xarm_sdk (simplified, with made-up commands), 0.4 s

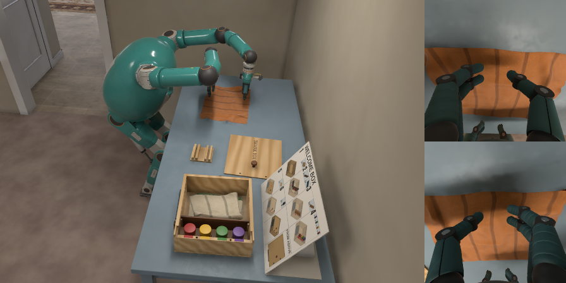R 378 -21 58, 2 0 -100, 3 100 0, 41, tips 0 -30 145, 12 28 146, -12 28 146. L 577 -27 65, -3 2 -100, -1 -100 -2, 40, tips 0 29 146, 12 -28 147, -12 -28 146. Base. Camera 570 -1727 1090, -8 77 -63, 99 13 4
right.set_servo_cartesian([378.4, -21.1, 58.3, -179.9, 1.1, 178.5])
right.set_gripper_position(274)
right.move_thumb(0.0, -29.5, 145.2)
right.move_index(11.5, 28.1, 146.2)
right.move_middle(-11.5, 28.2, 146.3)
left.set_servo_cartesian([577.5, -26.9, 65.0, -179.0, 1.5, -0.6])
left.set_gripper_position(269)
left.move_thumb(0.0, 29.2, 145.7)
left.move_index(11.5, -27.8, 146.7)
left.move_middle(-11.5, -27.7, 146.5)
base.move(0.0, 0.0, 0.0)

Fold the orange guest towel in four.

right.set_servo_cartesian([377.4, -22.8, 26.3, -180.4, 1.0, 178.5])
right.set_gripper_position(272)
right.move_thumb(0.0, -29.7, 145.2)
right.move_index(11.5, 28.2, 146.1)
right.move_middle(-11.5, 28.4, 146.3)
left.set_servo_cartesian([579.7, -29.5, 29.5, -178.9, 1.0, -0.6])
left.set_gripper_position(267)
left.move_thumb(0.0, 29.6, 145.8)
left.move_index(11.5, -27.6, 146.7)
left.move_middle(-11.5, -27.5, 146.5)
base.move(0.0, -0.1, 0.0)
